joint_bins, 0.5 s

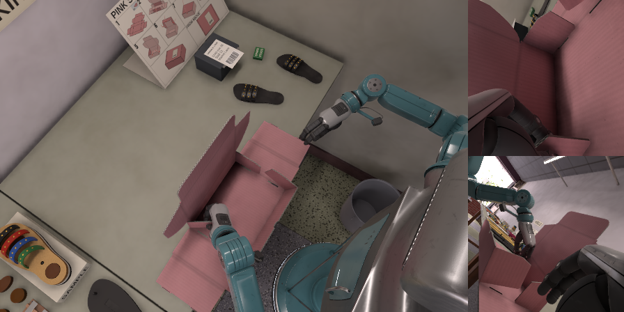R joints -15 44 17 111 117 -63 -78, 371 -278 887, 28 54 -79, 35 71 61, 39, tips 15 20 125, 21 74 125, 4 74 125. L joints 25 15 -33 116 14 -77 -22, 494 89 849, 36 21 -91, -57 82 -4, 0, tips 13 -40 124, 21 -51 125, 4 -52 123. Torso joints 286. Base. Camera 318 219 1818, 22 -32 -92, -85 -53 -1

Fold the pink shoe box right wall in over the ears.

133 107 138 55 153 84 64 105 128 128 128 128 128 128 128 128 128 128 128 128 128 128 128 128 0 128 128 128 128 128 128 128 128 128 128 128 128 128
